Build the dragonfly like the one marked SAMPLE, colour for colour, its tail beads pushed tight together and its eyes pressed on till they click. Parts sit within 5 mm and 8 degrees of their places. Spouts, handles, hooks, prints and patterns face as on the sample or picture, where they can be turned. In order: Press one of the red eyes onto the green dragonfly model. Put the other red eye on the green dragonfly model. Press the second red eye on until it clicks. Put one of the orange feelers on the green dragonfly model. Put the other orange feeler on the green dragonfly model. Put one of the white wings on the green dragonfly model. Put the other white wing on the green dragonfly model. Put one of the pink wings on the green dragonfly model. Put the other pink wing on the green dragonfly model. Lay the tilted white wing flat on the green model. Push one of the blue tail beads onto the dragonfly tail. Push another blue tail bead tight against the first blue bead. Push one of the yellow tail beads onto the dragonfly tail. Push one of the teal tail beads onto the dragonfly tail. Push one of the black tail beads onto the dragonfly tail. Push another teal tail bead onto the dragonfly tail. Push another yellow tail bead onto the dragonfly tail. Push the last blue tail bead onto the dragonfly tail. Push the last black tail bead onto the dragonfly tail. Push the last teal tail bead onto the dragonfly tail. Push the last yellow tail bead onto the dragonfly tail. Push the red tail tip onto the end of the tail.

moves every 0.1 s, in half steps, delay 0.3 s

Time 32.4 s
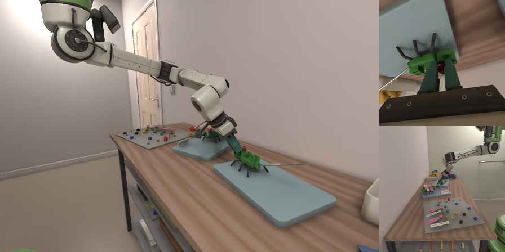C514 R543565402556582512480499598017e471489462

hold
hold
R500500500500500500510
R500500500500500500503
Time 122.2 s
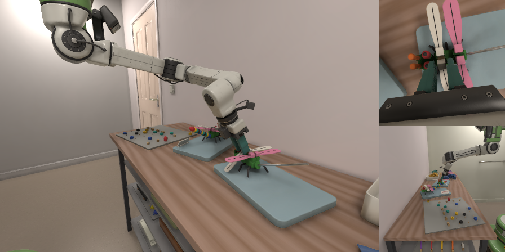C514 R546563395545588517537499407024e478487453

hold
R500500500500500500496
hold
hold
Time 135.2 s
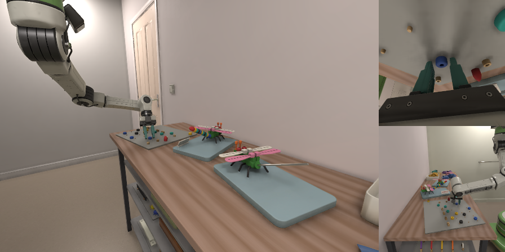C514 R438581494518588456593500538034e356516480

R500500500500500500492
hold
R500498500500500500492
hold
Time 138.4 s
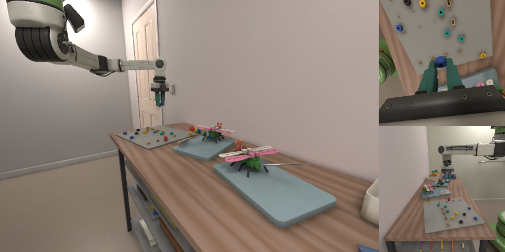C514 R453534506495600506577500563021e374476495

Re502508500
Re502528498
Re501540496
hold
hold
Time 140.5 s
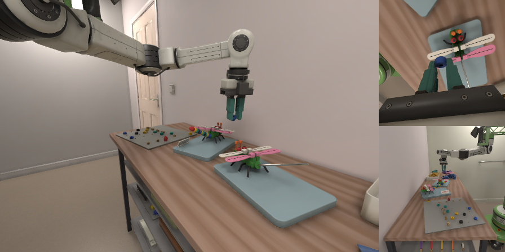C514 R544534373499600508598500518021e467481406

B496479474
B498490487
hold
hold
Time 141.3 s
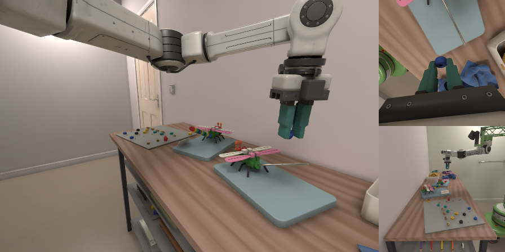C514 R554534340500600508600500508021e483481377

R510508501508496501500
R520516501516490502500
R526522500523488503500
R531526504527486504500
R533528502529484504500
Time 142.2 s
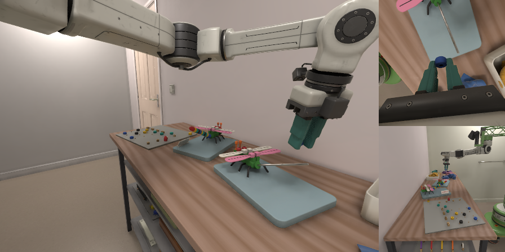C514 R562541341493595530598500521021e498480365

R530526500525484509500
R524520499523488507500
R518514499519492505500
R510508501
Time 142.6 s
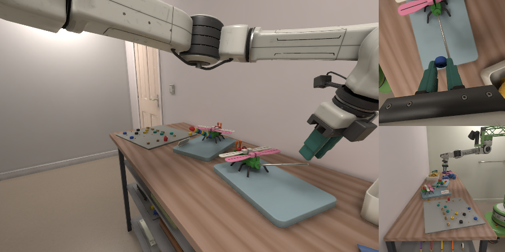C514 R569547342483586548595501532021e510481351

R502502500502498502500
hold
hold
R500500500
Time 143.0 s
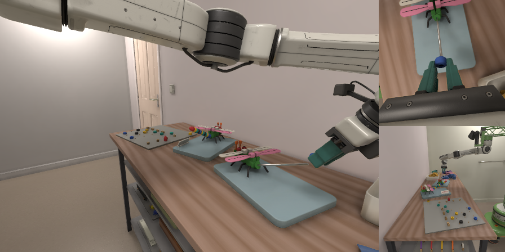C514 R572549342477580556593500538021e514482344

hold
R500506500
R500518498
R500522500
R501516504
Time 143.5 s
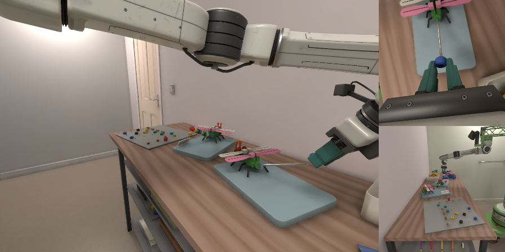C514 R573550341477580556593500538021e514482344

R499510506
R497508506
R495506509
R495504509
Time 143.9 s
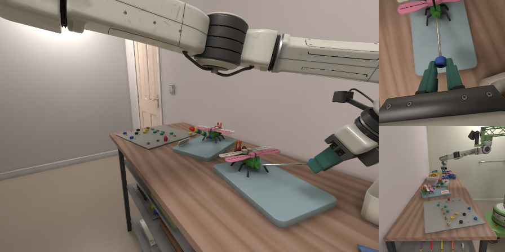C514 R573554342477580556593500538021e514485343

R495504511
R492508517e492494513
R491510521e490498516
R491508521e490502516
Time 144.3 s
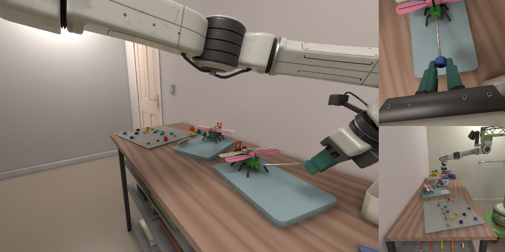C514 R572555343477580556593500538021e513485345

R492508517
hold
hold
hold
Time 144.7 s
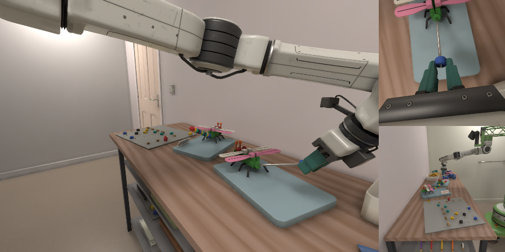C514 R570557348477580556593500538020e511485348

hold
hold
R502498498
hold
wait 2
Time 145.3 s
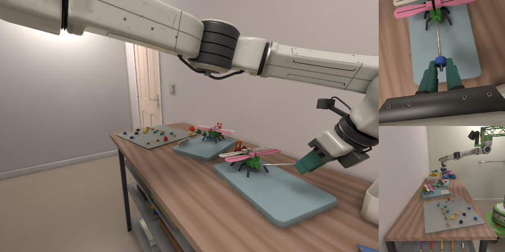C514 R570557348477580556593500538020e511485348

R500498500500500498513
hold
hold
hold
hold
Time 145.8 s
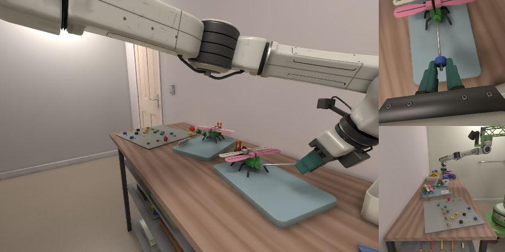C514 R570557348478580555593500538020e511485348

R500500498
hold
hold
hold
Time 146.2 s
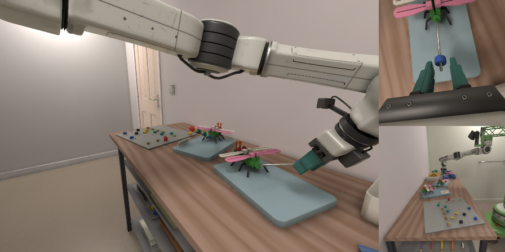C514 R570557348478580556593500538033e511485348

R498482500
R496464501
R485450506
R471448510496500501500e477460540
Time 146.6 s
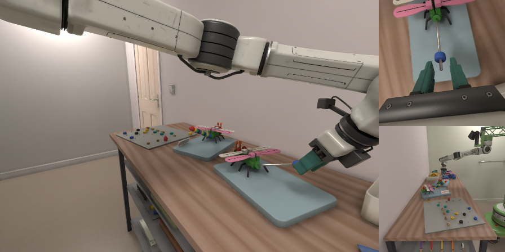C514 R570556348478580556593500538033e511485348

R465458509485502496500e465458553
R467470507474502489500e449472566
R461476508470502488500e435488572
R453476509470502488500e425494573
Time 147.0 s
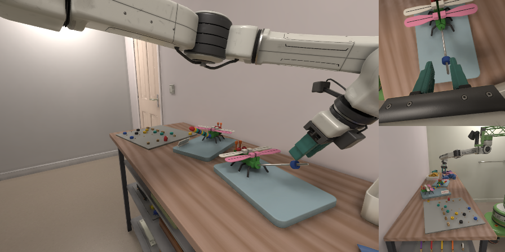C514 R565546350479583552593500537033e506477356

R447476509468502488500e419500570
R443476512468502488500e408512567
R443474512468502488500e409524557
R445474510470502490500
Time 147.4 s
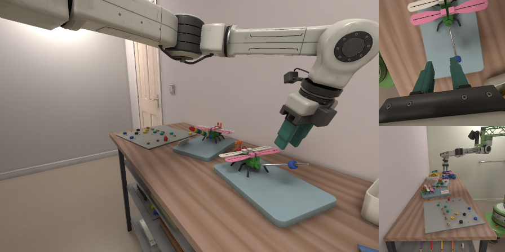C514 R555541351488594532594500535033e491475372

R455478508475502491500
R469484506483500494500
R484494502492500497500
R494498501
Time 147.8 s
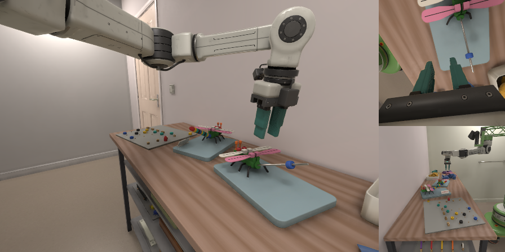C514 R544536354496599511594500534033e472480383

hold
hold
hold
hold
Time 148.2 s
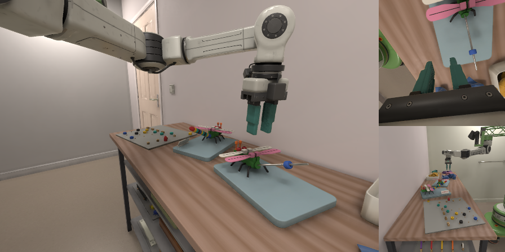C514 R542535354498600508594500534033e468481384

hold
Re503520495
hold
R500500498
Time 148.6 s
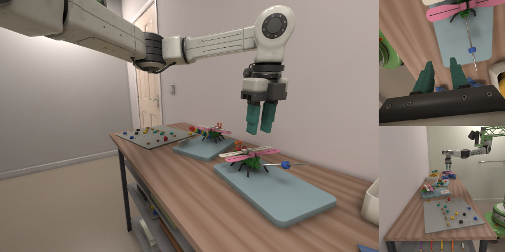C514 R542535354498600508594500534033e469481384

hold
hold
hold
B501503504
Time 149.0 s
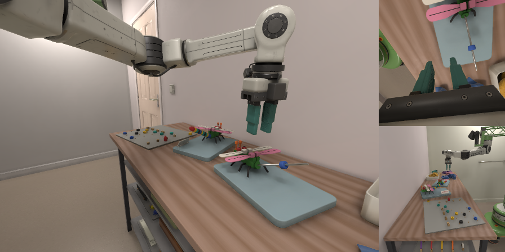C514 R542535354498600508594500534033e469483384

B502511514
B503522526
B504532538
R498500502498500500500 B504540549
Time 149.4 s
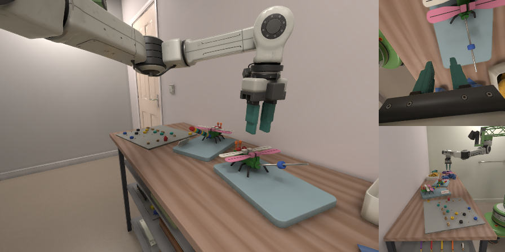C514 R540535360497600508594500535033e467483388

B505547558
B505553564
B506557569
B506558571
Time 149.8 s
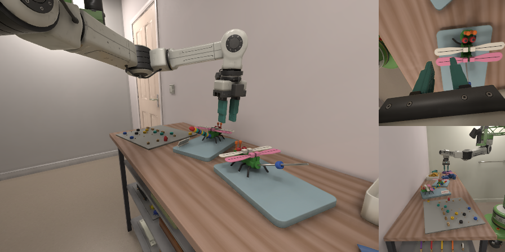C514 R523535403496600507587500549033e445483420

B505558571
B505556568
B505552563
B505546557
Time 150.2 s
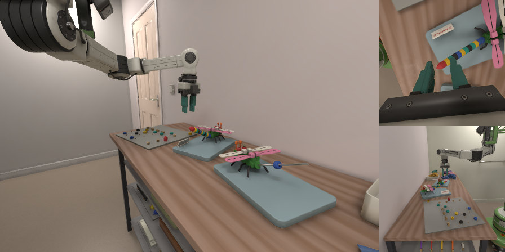C514 R486535462495600506575500566033e406483462

B505539548
B504530537
B502520524
B501509512
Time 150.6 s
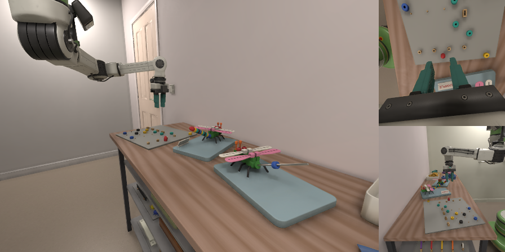C514 R443535506494600504561500579033e369483489

hold
hold
hold
hold
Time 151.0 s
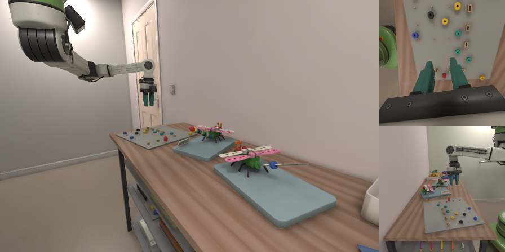C514 R435535512494600504558500581033e358483494

R491512493497500494500
R480528489492502489500
R468546484488502484500
R458560478485502478500
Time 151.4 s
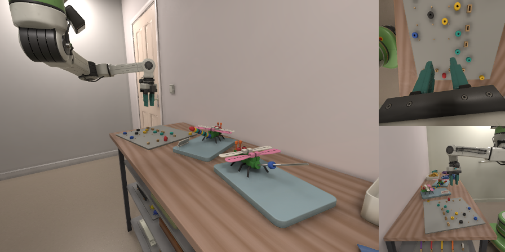C514 R435536511495600504558500581033e357485494

R452566474482502474500
R448568475480502474500
R448570475480502474500e430572431
R448570475480502472500e439568428
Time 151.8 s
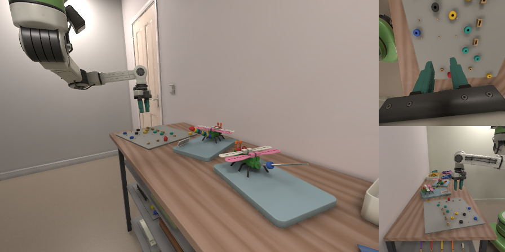C514 R426548507510599493560500580033e342498485

R450566475480502474500
R457558478483502478500
R467544482488502484500
R476530487492502489500
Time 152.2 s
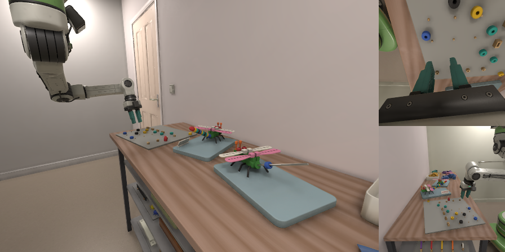C514 R415563502529593478561500579033e329514470

R487514494495500495500
hold
R500500500
hold
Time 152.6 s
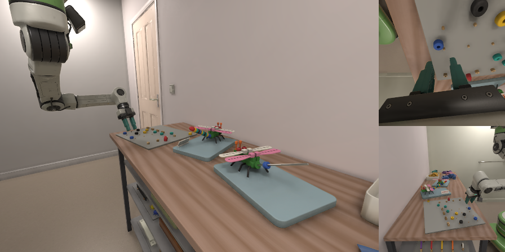C514 R410570499537588471562500579033e326520462

hold
hold
R498500502
hold
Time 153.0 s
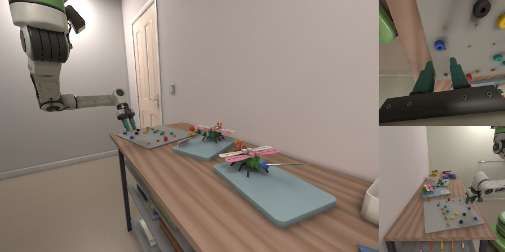C514 R410570499537588471561500579033e326520462

hold
hold
R500514498
R500530498
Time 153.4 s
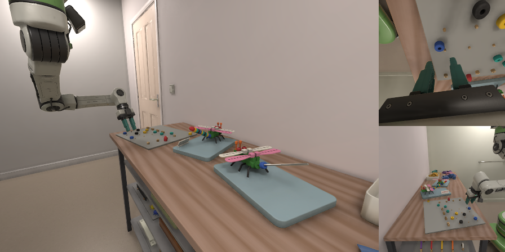C514 R410570499537588471561500579033e326520462

R502538498
R502538498
R500532498
R500524500
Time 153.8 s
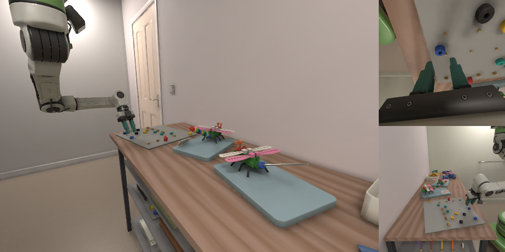C514 R410576499537588471561500579033e327523461

R500514500
R500506500
R500502500
hold
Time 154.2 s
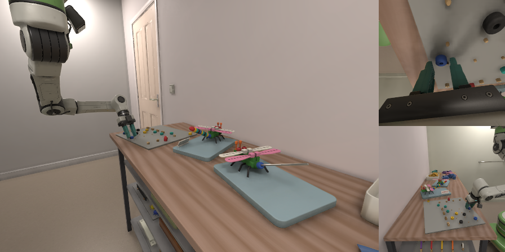C514 R410581499537588471561500579033e328525460

R500500500502500500492
hold
hold
hold
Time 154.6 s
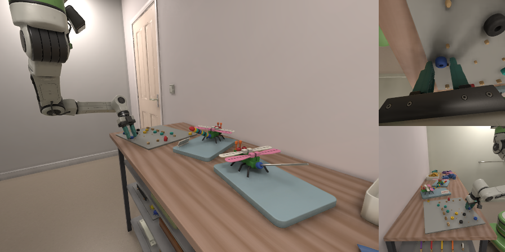C514 R410581499537588471561500579033e328525460

R500498498500500500492
hold
R500500500500500500492
hold
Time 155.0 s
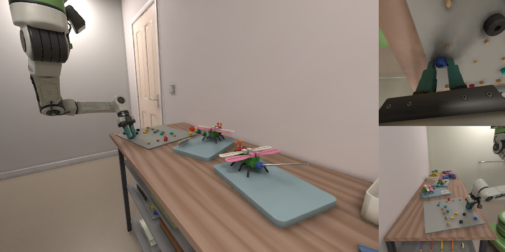C514 R410581499537588472561499579022e328525459

R500500500500500500492
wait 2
R502480500e495486509
R506460501
R517446504503500506500
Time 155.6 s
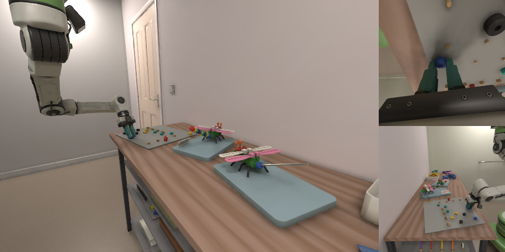C514 R410581499537588472561499579022e328525459

R529438508508500511500
R540432513513498518500
R545430516517498522500
R551426519520498526500e545428577
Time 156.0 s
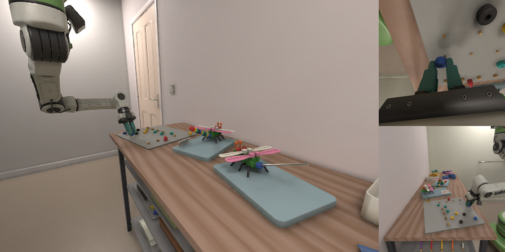C514 R412572500535590473561500579022e328519465

R555422519520498526500e557420579
R557420518520498526500
R557418516517498524500
R553422517517498524500
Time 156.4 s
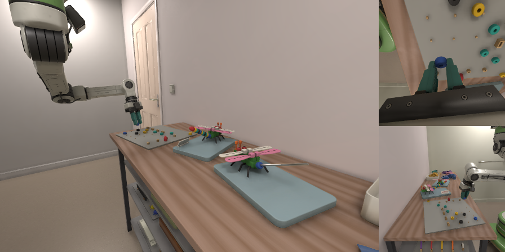C514 R424555504517598488560500580022e338505481

R549430515517498522500
R538446513512498516500
R525464507508500511500
R511482505505500505500
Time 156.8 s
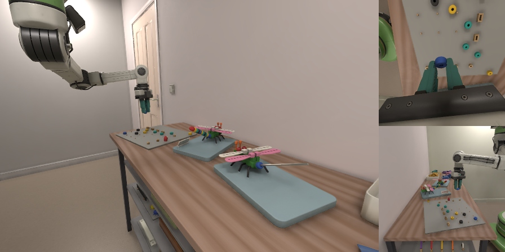C514 R434540507501600500559500581022e355489492

hold
hold
hold
B500498498
